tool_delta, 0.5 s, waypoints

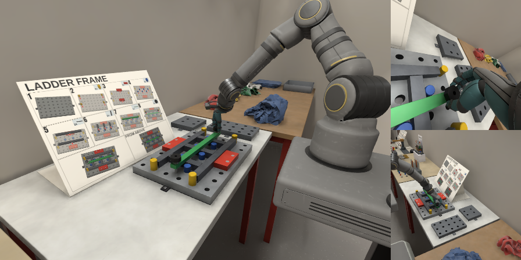R 104 326 849, 0 100 0, -10 0 100, 26, tips 8 20 104, 21 57 105, 6 59 105. Base. Camera 388, 1 37 93, 100 -3 0

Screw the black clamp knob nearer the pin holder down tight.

R499499499500499533484t513528490i497487496m499486494 B500500500
